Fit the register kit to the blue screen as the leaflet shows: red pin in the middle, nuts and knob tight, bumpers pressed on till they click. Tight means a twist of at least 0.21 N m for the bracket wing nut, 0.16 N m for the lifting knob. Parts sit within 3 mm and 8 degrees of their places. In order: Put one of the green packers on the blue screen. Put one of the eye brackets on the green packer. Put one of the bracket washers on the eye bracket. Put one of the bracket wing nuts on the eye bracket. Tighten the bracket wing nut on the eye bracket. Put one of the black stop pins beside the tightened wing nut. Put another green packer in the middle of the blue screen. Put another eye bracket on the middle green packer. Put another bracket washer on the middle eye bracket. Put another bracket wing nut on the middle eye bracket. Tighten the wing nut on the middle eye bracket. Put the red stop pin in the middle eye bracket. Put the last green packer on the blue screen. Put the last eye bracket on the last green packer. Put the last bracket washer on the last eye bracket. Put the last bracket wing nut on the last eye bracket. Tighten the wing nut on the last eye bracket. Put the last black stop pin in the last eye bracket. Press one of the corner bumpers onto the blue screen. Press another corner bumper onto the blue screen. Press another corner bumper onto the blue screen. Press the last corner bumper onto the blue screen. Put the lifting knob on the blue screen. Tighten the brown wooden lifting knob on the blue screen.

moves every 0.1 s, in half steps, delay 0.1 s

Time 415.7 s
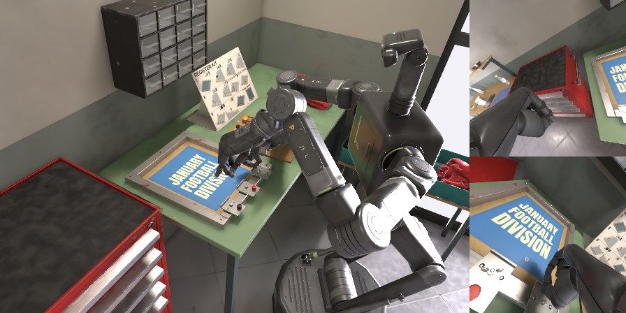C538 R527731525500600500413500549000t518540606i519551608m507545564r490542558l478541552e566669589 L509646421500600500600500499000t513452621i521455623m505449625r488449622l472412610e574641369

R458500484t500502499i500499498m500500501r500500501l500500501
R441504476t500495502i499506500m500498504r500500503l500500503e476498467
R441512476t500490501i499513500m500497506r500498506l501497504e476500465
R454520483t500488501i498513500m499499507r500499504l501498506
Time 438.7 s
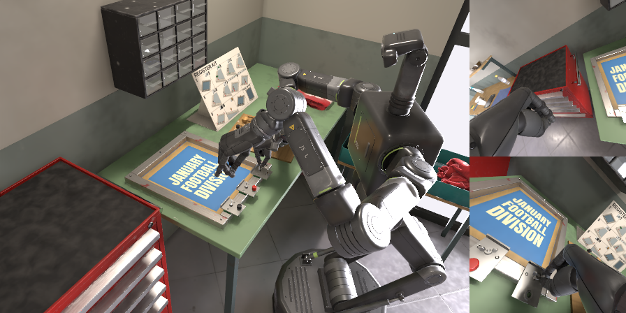C538 R539728528500600500416500554000t515537624i517550625m506545563r490543556l478542551e567662591 L509646421500600500600500499000t513452621i521455623m505449625r488449622l472412610e574642369

R502506500
hold
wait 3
R502500500
hold
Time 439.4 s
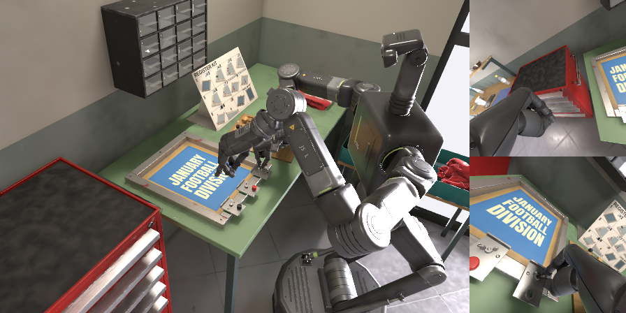C538 R539730528500600500416500554000t515537624i517550625m506545563r490543556l478542551e567663591 L509646421500600500600500499000t513452621i521455623m505449625r488449622l472412610e574642369

R502502500
R502504502
hold
hold
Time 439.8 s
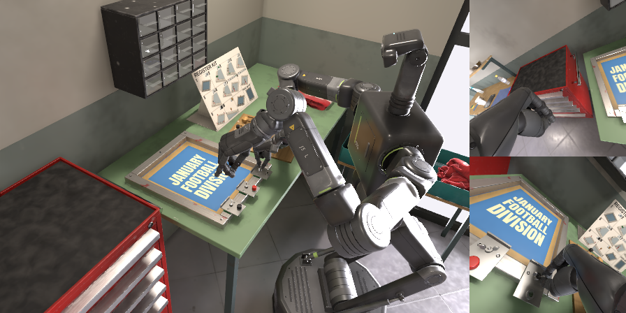C538 R539730528500600500416500554000t515537624i517550625m506545563r490543556l478542551e567664591 L509646421500600500600500499000t513452621i521455623m505449625r488449622l472412610e574642369

hold
Rt502509497i500498499
Rt501503499i500499500
Rt500499500i500501500
Rt500499500i500502501
R502500500t500499500
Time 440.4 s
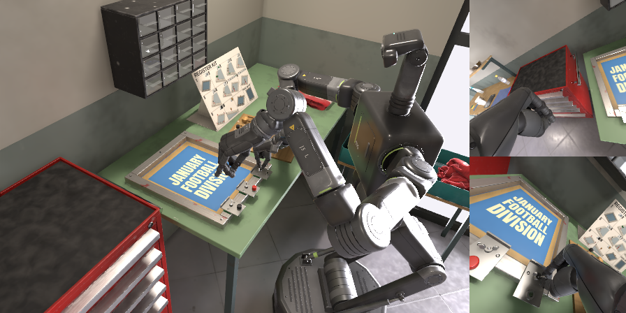C538 R539730529500600500416500554000t515535625i517550625m506545563r490543556l478542551e567664591 L509646421500600500600500499000t513452621i521455623m505449625r488449622l472412610e574642369

Rt500498500i499504501
Rt501495500i499508501m500500502r500499501l500499501
Rt501491500i498516500m500499506r500499502l500499504
Rt500494500i498513500m500498507r500498506l500499503
Rt500498500i499507499m500499507r500499504l501499505
